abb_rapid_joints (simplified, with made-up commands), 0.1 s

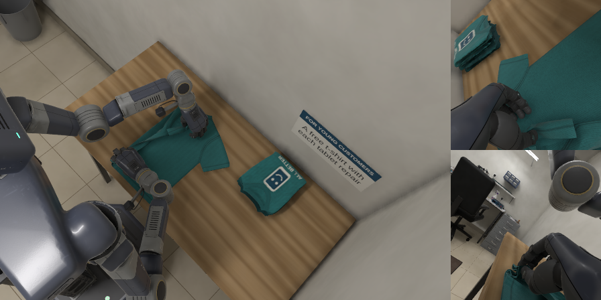R joints 86 26 -125 93 101 -51 -92, 290 54 829, -1 61 -79, 0 79 61, 0, tips 14 50 120, 22 58 126, 4 59 126, -13 51 122, -28 52 109. L joints -22 50 5 43 18 -85 -72, 553 -23 829, 0 24 -97, 0 97 24, 28, tips 15 -25 125, 21 -68 126, 4 -68 125, -12 -69 122, -28 -71 109. Torso joints 612. Base. Camera 100 -472 2163, 34 20 -92, 69 -71 10
T_ROB_R: MoveAbsJ [85.6,25.7,-125.4,93.2,100.6,-50.6,-92.4], v10, fine, tool0;
T_ROB_R: g_MoveTo 0.0;
T_ROB_R: Set_thumb [13.7,49.9,119.6];
T_ROB_R: Set_index [22.3,57.6,125.9];
T_ROB_R: Set_middle [4.2,58.8,126.1];
T_ROB_R: Set_ring [-12.8,51.2,121.8];
T_ROB_R: Set_little [-27.6,52.4,109.1];
T_ROB_L: MoveAbsJ [-21.6,49.8,5.3,43.2,17.9,-85.5,-72.4], v10, fine, tool0;
T_ROB_L: g_MoveTo 27.8;
T_ROB_L: Set_thumb [14.6,-25.4,124.7];
T_ROB_L: Set_index [20.8,-68.1,125.5];
T_ROB_L: Set_middle [3.9,-68.3,125.5];
T_ROB_L: Set_ring [-12.4,-68.9,121.7];
T_ROB_L: Set_little [-27.6,-70.8,109.2];
Set_torso [612.2];
Set_base [0.0,0.0,0.0];

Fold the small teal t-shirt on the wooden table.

T_ROB_R: MoveAbsJ [86.0,25.9,-125.7,93.2,100.9,-50.7,-92.7], v20, fine, tool0;
T_ROB_R: Set_thumb [19.5,74.9,104.4];
T_ROB_R: Set_index [19.4,33.9,114.8];
T_ROB_R: Set_middle [4.2,46.1,119.5];
T_ROB_R: Set_ring [-12.7,50.8,121.6];
T_ROB_R: Set_little [-27.5,52.3,109.1];
T_ROB_L: MoveAbsJ [-21.4,49.3,5.9,43.6,19.0,-85.3,-73.2], v30, fine, tool0;
T_ROB_L: g_MoveTo 29.3;
T_ROB_L: Set_thumb [14.6,-24.5,124.6];
T_ROB_L: Set_index [20.9,-68.8,125.6];
T_ROB_L: Set_middle [3.9,-69.0,125.5];
T_ROB_L: Set_ring [-12.4,-69.5,121.7];
T_ROB_L: Set_little [-27.6,-71.5,109.1];
